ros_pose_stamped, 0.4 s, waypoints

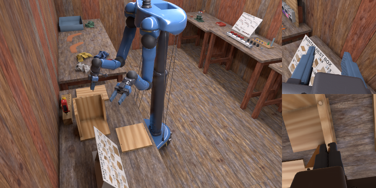R 518 132 333, 26 0 -97, 1 -100 0, 6. L 412 557 498, 67 69 -27, 72 -70 0, 50. Base. Camera 587 1560 1300, -26 -76 -60, -95 31 2
right_pose: {position: {x: 0.5180, y: 0.1320, z: 0.3325}, orientation: {x: 0.991, y: 0.003, z: 0.130, w: 0.002}}
right_gripper: {position: 0.0061}
left_pose: {position: {x: 0.4121, y: 0.5567, z: 0.4985}, orientation: {x: -0.733, y: -0.311, z: -0.557, w: 0.235}}
left_gripper: {position: 0.0502}
base: {forward: 0.0000, left: 0.0000, turn_left: 0.000}

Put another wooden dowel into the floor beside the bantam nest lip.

right_pose: {position: {x: 0.5164, y: 0.1349, z: 0.3056}, orientation: {x: 0.992, y: 0.005, z: 0.128, w: 0.000}}
right_gripper: {position: 0.0000}
left_pose: {position: {x: 0.4127, y: 0.5560, z: 0.4987}, orientation: {x: -0.735, y: -0.307, z: -0.558, w: 0.233}}
base: {forward: -0.0002, left: 0.0004, turn_left: 0.000}
